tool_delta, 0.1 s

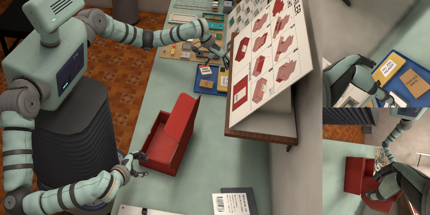R -61 999 580, 71 68 19, -12 -15 98, 33, tips 12 17 105, 17 63 106, 3 62 106. L 243 1042 1122, -1 100 -1, -97 0 23, 81, tips 13 10 103, 18 -89 104, 3 -90 105. Base. Camera 1935, 0 76 64, 100 1 0

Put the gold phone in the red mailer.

R500500500500500500501t500500500i500500500m500500500 L501454510501499494500t500500500i500500500m500500500 B500500500
